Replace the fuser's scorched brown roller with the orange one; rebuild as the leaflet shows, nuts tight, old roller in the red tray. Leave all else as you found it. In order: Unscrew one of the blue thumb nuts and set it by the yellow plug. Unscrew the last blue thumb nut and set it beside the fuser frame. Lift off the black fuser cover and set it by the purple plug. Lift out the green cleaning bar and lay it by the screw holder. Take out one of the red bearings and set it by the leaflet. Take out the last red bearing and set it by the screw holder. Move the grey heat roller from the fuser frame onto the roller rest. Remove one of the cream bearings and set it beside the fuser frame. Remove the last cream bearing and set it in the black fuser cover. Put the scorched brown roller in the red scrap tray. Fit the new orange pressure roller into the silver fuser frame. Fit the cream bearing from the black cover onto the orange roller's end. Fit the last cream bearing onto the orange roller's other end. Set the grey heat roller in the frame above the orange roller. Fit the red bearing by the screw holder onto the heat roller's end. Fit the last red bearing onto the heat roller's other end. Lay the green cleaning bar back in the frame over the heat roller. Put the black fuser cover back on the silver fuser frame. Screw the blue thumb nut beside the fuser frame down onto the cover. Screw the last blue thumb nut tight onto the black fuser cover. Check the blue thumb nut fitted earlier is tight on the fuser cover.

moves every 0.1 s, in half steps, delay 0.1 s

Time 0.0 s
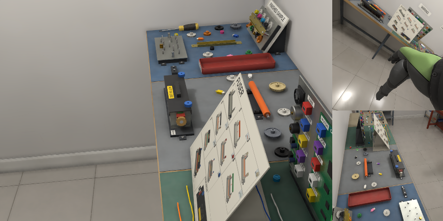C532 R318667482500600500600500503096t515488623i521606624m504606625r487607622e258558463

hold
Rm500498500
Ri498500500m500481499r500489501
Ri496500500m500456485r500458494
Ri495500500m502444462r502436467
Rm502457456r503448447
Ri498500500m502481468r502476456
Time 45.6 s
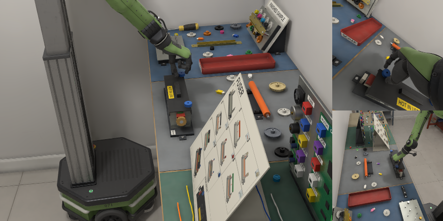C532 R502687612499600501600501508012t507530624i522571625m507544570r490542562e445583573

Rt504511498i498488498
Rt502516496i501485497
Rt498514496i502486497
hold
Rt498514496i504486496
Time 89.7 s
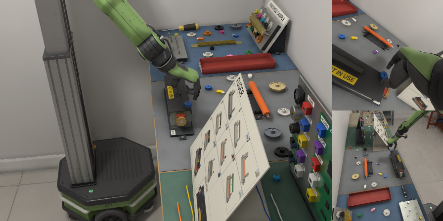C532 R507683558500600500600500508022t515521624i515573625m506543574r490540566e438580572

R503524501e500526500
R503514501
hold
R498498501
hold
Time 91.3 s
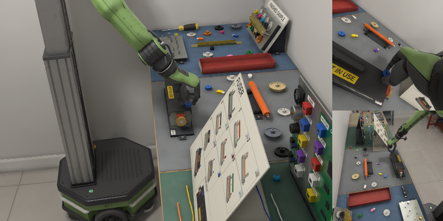C532 R507687558500600500600500508011t515529625i515567626m506543574r490540566e438585572

Rt500506498i501489498m500500498r500500498
Rt501510496i502484496m500500497r500500497
Rt501511497m500500497
Rt501513496i502485495m500500497r500500497
Ri502485496m500500497r500500497
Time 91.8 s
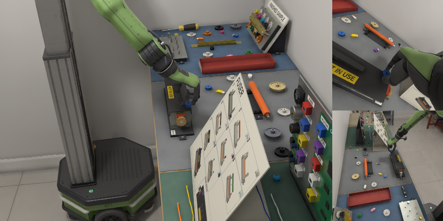C532 R507687558500600500600500508009t515530624i515565625m506543571r490540563e438585572

Rt501514496m500500497
Rm500500497r500501497
Ri502484495m500500497
Rm500500497r500501497
hold
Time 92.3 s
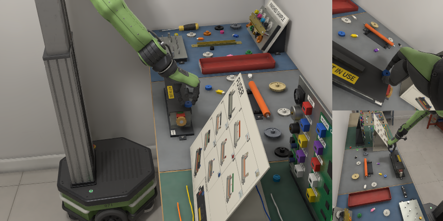C532 R507687558500600500600500508009t515530624i515565626m506543567r490541559e438585572

Rm500500497r500501498
hold
hold
Rm500501499r500501499
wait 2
Rt501509498i502491498m500499501r500499501
Rt500497500i500503500m500499503r500499502
Rt500495500i500505500r500499503
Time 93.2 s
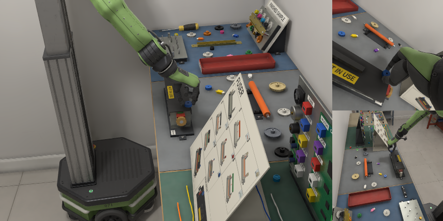C532 R507687558500600500600500508009t515530624i515565626m506544563r490543556e438585572

Rm500500503r500500503
Rm500500502
Rm500500502r500500502
Rt500501500i500499500m500500502
Rt500506499i500493499
Rt501514497i502486497m500500502r500499501
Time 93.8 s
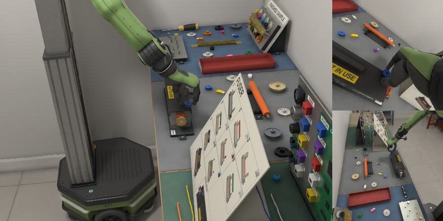C532 R507687558500600500600500507014t515527624i515568626m506543568r490542561e438585572

Rt501519496i502481496
Rt498516496i503482495
Rt497516496r500500501
Ri504482494
Rt498517495i504482494
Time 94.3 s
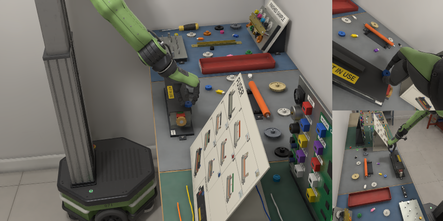C532 R507687558500600500600500508008t513531624i516565626m506543569r490541562e438585572

Rt498518495i504482494
Rt499519496i503482495m500500501
Rt501520496i502481495
hold
Rt504519496i498482494
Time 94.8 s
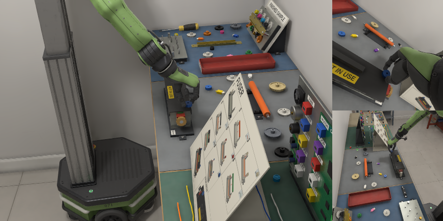C532 R507687558500600500600500507003t505534624i525562626m506543570r490541562e438585572

Rt497502500i502498499
Rt496499500i504501500
Rt496498500i504503500
Rt500496500i500504500
Rt507493500i494507500
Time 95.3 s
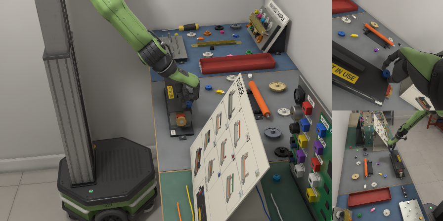C532 R507687558500600500600500507003t499534624i530561626m506543570r490541562e438585572

Rt513492500i488507500
Rt514494500i487505500
Rt510500499i491499499
Rt505509498i497490498
Rt503517496i501483496
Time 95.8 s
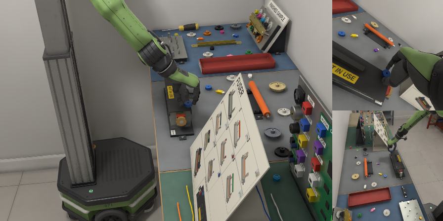C532 R507687558500600500600500508013t515528624i516568625m506543570r490541562e438585572

Rt498517496i502481495
Ri503482495
Rt498516496
Rt498517496i504482495
Rt499518495i504482494
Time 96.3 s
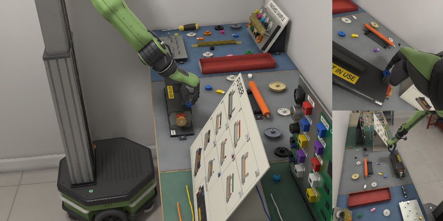C532 R507687558500600500600500508008t512531624i517565626m506543570r490541562e438585572

Rt499519495i504482494
Rt500520495i503482494
Rt502520496i501481494
hold
Rt497503500i502497500
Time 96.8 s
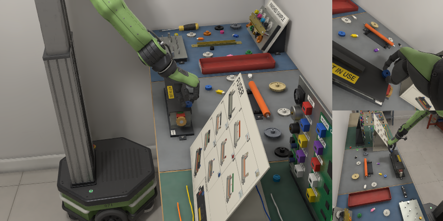C532 R507687558500600500600500507002t504535624i526561625m506543570r490541562e438585572

Rt497500500i503500500
Rt496498500i504502500
Rt498497500i502503500
Rt504494500i497506500
Rt511492500i490507500
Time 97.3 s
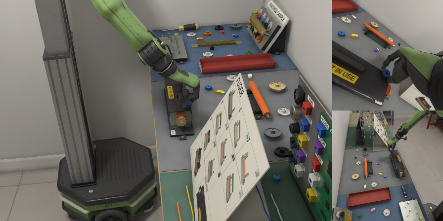C532 R507687558500600500600500507005t499533624i530562626m506543570r490541562e438585572

Rt515493500i486506500
Rt512497500i489502500
Rt506506499i494494499
Rt503515497i499485497
Rt502519496i502482496
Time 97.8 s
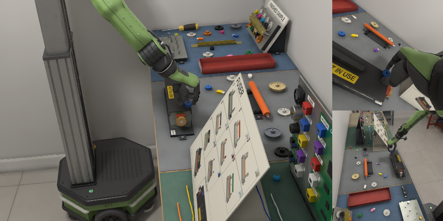C532 R507687558500600500600500508009t515530624i515566625m506543570r490541562e438585572

Rt498516496i503482495
hold
Rt497516495i503482494
Rt498517495i504482494
Rt498518495i504482494
